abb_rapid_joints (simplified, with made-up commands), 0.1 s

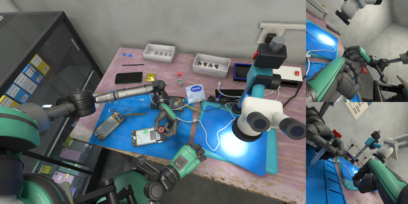R joints 24 21 -61 106 -42 -53 67, 494 46 50, 61 10 -79, 76 24 61, 0, tips 13 40 123, 21 49 125, 4 50 125, -12 51 122, -28 53 109. L joints 39 35 -40 60 128 -95 -20, 409 144 81, -81 -57 -15, -58 81 2, 0, tips 19 -38 106, 19 -54 107, 7 -45 63, -10 -43 56, -22 -41 51. Torso joints 245. Camera 362 -77 694, 13 52 -84, 88 -45 -15
T_ROB_R: MoveAbsJ [23.7,20.6,-61.2,106.0,-41.7,-53.2,66.6], v10, fine, tool0;
T_ROB_R: g_MoveTo 0.0;
T_ROB_R: Set_thumb [13.1,39.7,123.1];
T_ROB_R: Set_index [20.9,48.6,125.0];
T_ROB_R: Set_middle [4.2,49.6,125.0];
T_ROB_R: Set_ring [-12.3,51.0,121.8];
T_ROB_R: Set_little [-27.8,52.8,109.2];
T_ROB_L: MoveAbsJ [39.0,35.4,-39.6,60.5,128.3,-94.9,-20.2], v10, fine, tool0;
T_ROB_L: g_MoveTo 0.0;
T_ROB_L: Set_thumb [19.4,-37.5,105.9];
T_ROB_L: Set_index [19.5,-54.1,107.0];
T_ROB_L: Set_middle [6.8,-45.3,62.8];
T_ROB_L: Set_ring [-10.4,-43.0,56.3];
T_ROB_L: Set_little [-21.8,-41.3,51.1];
Set_torso [244.7];

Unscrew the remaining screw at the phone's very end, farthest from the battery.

T_ROB_R: MoveAbsJ [23.8,20.6,-61.1,106.0,-41.6,-53.2,66.5], v10, fine, tool0;
T_ROB_R: g_MoveTo 0.2;
T_ROB_R: Set_thumb [14.7,42.4,122.7];
T_ROB_R: Set_index [22.0,51.3,124.9];
T_ROB_R: Set_middle [4.3,49.6,124.6];
T_ROB_R: Set_ring [-12.3,50.9,121.8];
T_ROB_R: Set_little [-27.7,53.4,109.2];
T_ROB_L: MoveAbsJ [38.4,35.6,-39.3,60.9,128.4,-94.2,-20.1], v30, fine, tool0;
T_ROB_L: Set_thumb [21.3,-52.9,96.9];
T_ROB_L: Set_index [22.0,-39.5,96.3];
T_ROB_L: Set_middle [6.8,-44.9,63.2];
T_ROB_L: Set_ring [-10.6,-42.6,56.3];
T_ROB_L: Set_little [-21.2,-41.0,51.7];
